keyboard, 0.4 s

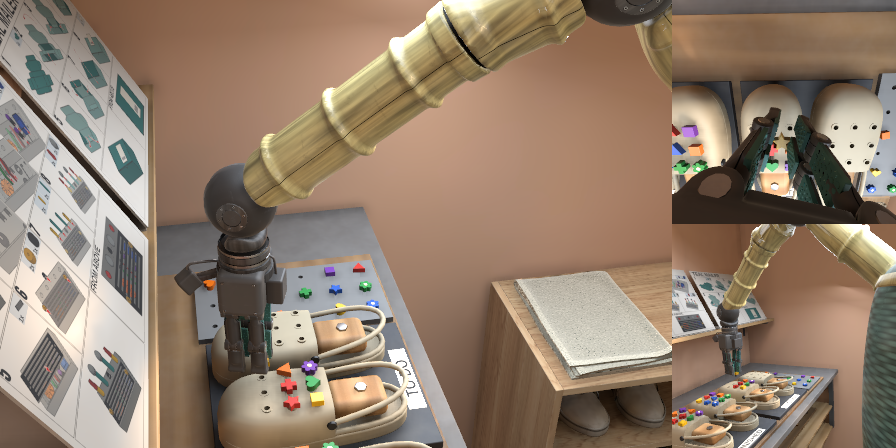R -111 721 851, 0 100 0, 12 0 99, 21. Camera 870, 0 52 85, 100 0 0

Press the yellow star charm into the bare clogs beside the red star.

> d8 f9 s40 e1 x6
